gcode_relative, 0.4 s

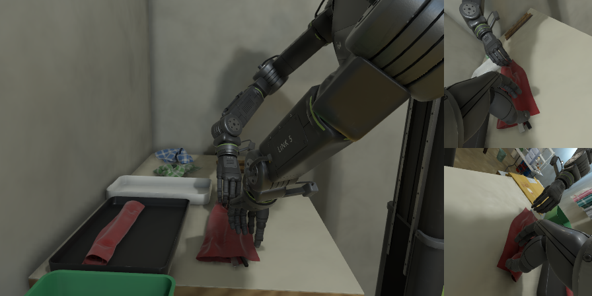R 368 -55 35, 7 3 -100, -22 98 2, 37, tips 12 15 104, 17 64 105, 3 64 105, -11 64 102, -23 66 92. L 318 154 49, 0 -2 -100, -31 95 -2, 36, tips 12 -15 104, 18 -64 105, 4 -64 105, -11 -65 102, -23 -66 92. Base. Camera 354 750 373, 5 -97 -24, -100 -6 2

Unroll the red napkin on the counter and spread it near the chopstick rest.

T1 G91 G1 X0.3 Y-0.2 Z-6.2 A0.0 B0.1 C1.3 S36.8
T2 G91 G1 X-3.0 Y-6.5 Z-15.7 A0.6 B-0.4 C-3.8 S36.4
